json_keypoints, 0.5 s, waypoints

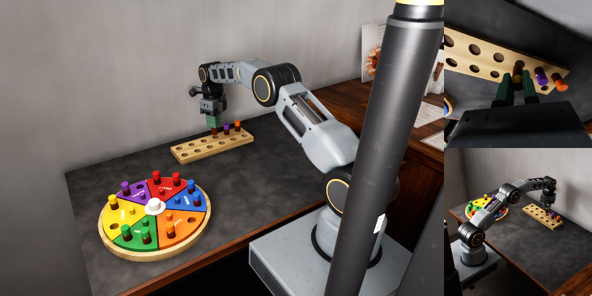R 676 17 86, 0 1 -100, 51 -86 0, 19. Base. Camera -251 493 621, 74 -41 -53, -50 -87 -3
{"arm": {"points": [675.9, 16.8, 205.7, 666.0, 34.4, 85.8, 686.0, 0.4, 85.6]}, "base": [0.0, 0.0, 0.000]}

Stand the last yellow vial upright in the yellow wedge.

{"arm": {"points": [623.6, 104.4, 254.5, 617.5, 112.8, 134.5, 628.4, 95.6, 134.5]}, "base": [0.2, 0.0, 0.000]}
